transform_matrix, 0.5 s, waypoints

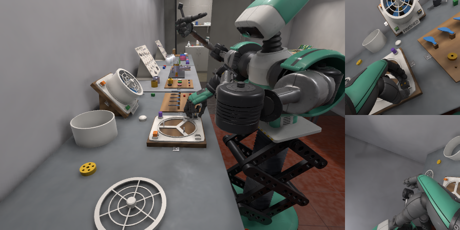R 350 -134 1284, -43 88 22, 85 47 -24, 96, tips 15 -12 123, 21 106 124, 4 106 125, -13 107 122, -28 104 102. L 349 -39 896, 1 -9 -100, -99 14 -2, 24, tips 15 -27 124, 24 -67 125, 6 -66 125, -10 -41 66, -21 -39 60. Camera 523 656 1237, -9 -90 -43, -99 11 -1
right matrix: 0.315 0.848 -0.427 0.350 -0.088 0.474 0.876 -0.134 0.945 -0.238 0.224 1.284; gripper: 0.096; thumb: 0.015 -0.012 0.123; index: 0.021 0.106 0.124; middle: 0.004 0.106 0.125; ring: -0.013 0.107 0.122; little: -0.028 0.104 0.102
left matrix: -0.142 -0.990 0.011 0.349 -0.986 0.140 -0.090 -0.039 0.088 -0.023 -0.996 0.896; gripper: 0.024; thumb: 0.015 -0.027 0.124; index: 0.024 -0.067 0.125; middle: 0.006 -0.066 0.125; ring: -0.010 -0.041 0.066; little: -0.021 -0.039 0.060

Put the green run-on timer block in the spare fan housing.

right matrix: 0.689 0.723 0.051 0.414 -0.613 0.543 0.574 -0.213 0.387 -0.427 0.817 1.335
left matrix: -0.142 -0.990 0.011 0.349 -0.986 0.140 -0.090 -0.039 0.088 -0.024 -0.996 0.896; middle: 0.006 -0.067 0.125
